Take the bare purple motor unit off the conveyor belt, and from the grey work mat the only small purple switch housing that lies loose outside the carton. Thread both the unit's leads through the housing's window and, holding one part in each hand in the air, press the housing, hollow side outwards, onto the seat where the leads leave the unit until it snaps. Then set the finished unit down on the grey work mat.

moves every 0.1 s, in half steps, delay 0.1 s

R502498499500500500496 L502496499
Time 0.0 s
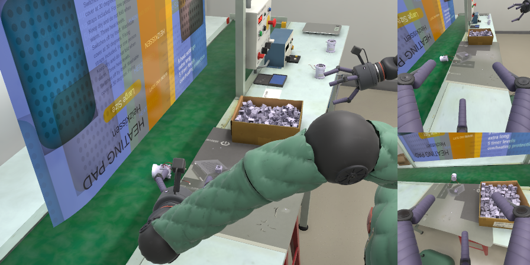C532 R599665569405532504492463593102e663565535 L485657439514529595592462498102e545586371

R489500496
R471506493500500500492
R437516486502500499500
R404526480504498500489
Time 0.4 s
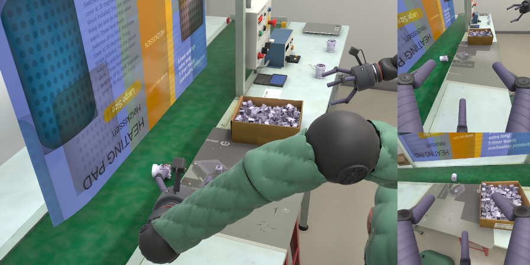C532 R596666569405532504492463593101e662565535 L485657439514529595592461498102e545586371

R376536475508498499500 L501498497
R361540470512496497496
R353544467517494495500
R351544466524492494497
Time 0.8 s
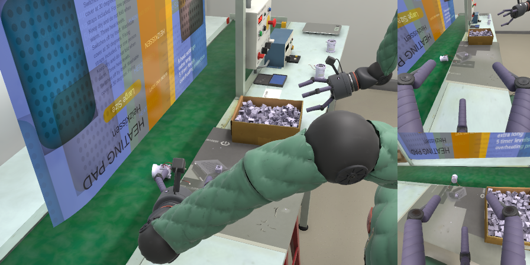C532 R575672566406533504490459591087e654569540 L485657439514529595592461498102e545586371

R349546467527490493500
R350546469530490494496
R350548469532488493500
R350548469534488492497
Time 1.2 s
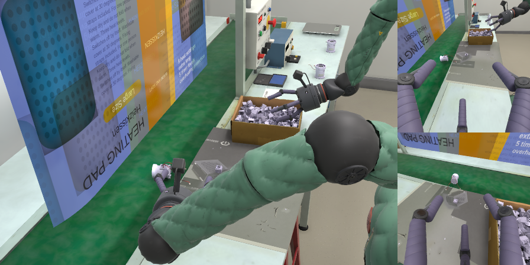C532 R550680561407536504483446583079e639577544 L485657439514529595592462498102e545586371

R350550469535486491500
R350548471537484491500
R350550471539482490500
R351550472542482491500
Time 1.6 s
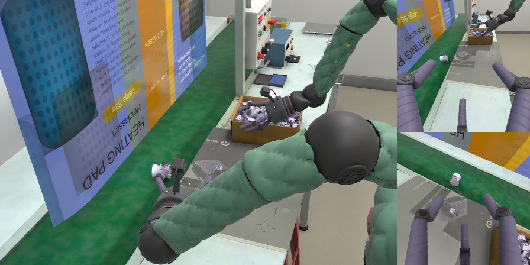C532 R521690556409541503471431566076e617588544 L485657439514529595592461498102e545585371

R351554472544480490500
R354556473547478488500
R359556476547476488500
R365556480548476490500
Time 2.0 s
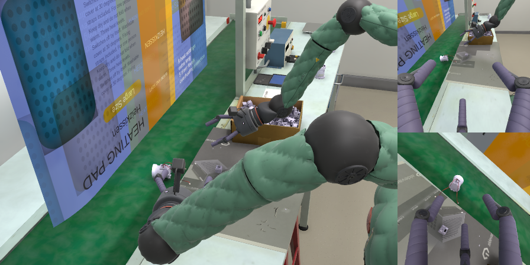C532 R496700552411546502459419542076e600600541 L485657439514529595592461498102e545585371

R380554484540480492500
R399550487528486494500
R424540491516492497500
R448532496
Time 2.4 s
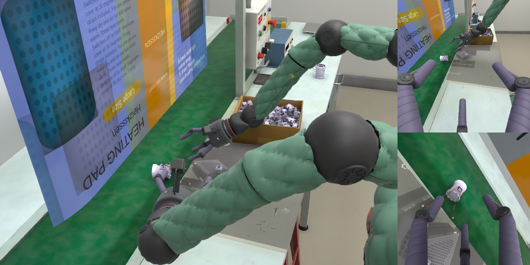C532 R479708550413549502453415524076e589610537 L485657439514529595592461498102e545585371

R470518500
hold
hold
hold
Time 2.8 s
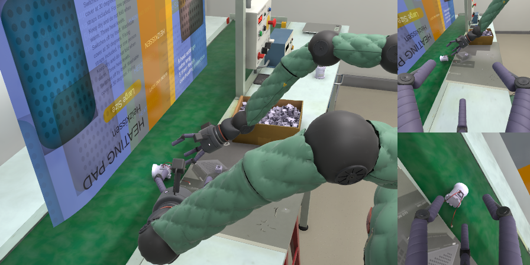C532 R474712549413549503452415521076e584616535 L485657439514529595592461498102e545585371

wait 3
R503496501
R504494500
hold
hold
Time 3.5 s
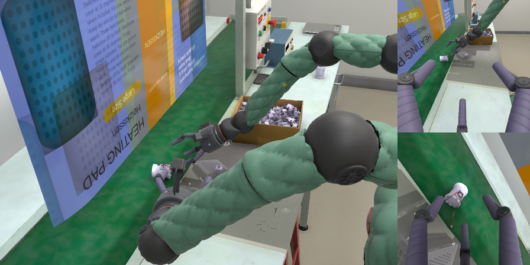C532 R474712549413549503453415521076e584616535 L485657439515529595592461498102e545585371

R503496501
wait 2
R493512499
R482526499500498500500
R466544497500496500500
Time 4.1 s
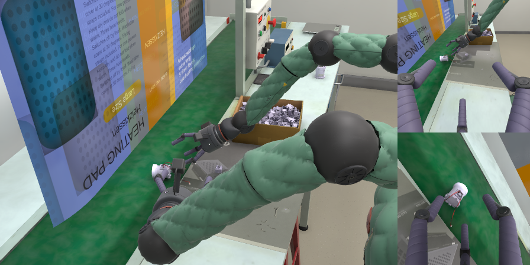C532 R474712550413549503453415521076e584617535 L485657439515529595592461498102e545585371

R454552498
R449550498499498503500
R454540498
R462526499
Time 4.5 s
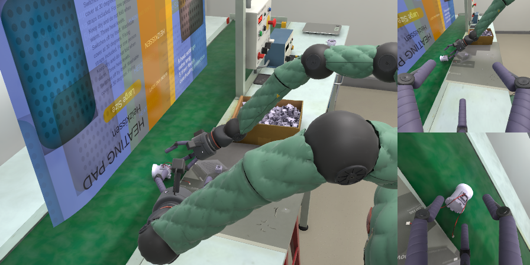C532 R465722549413549501452415521076e578630534 L485657439514529595592461498102e545585371

R476514499500500500500
R487506499
hold
hold
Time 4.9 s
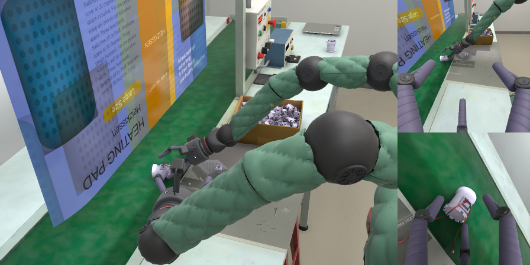C532 R461725549413549501452415521076e576634532 L485657439514529595592461498102e545585371

R502496499500500500460
R502496499500500500460
R502496499501500502460
hold
R504496498500500500460
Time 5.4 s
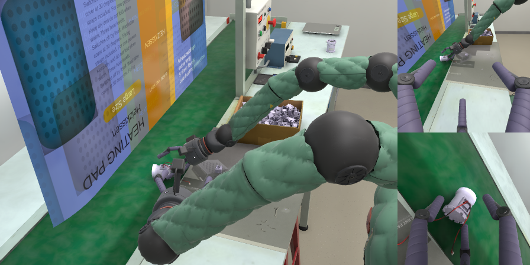C532 R461725549413549501452414520075e576635532 L485657439515529595592461498102e545585371

R504496500500500500460
R504496498500500500460
R502496499500500500460
R502496499500500500460
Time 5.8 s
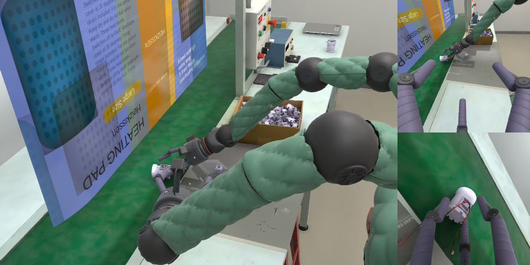C532 R461725549413549501453414520056e576635532 L485657439515529595592461498102e545585371

hold
hold
hold
hold
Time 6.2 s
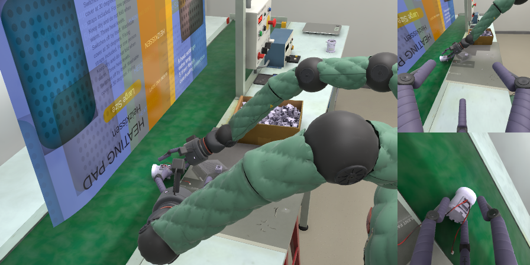C532 R461725549413549501452414520056e576635532 L485657439515529595592461498102e545585371

hold
hold
hold
hold
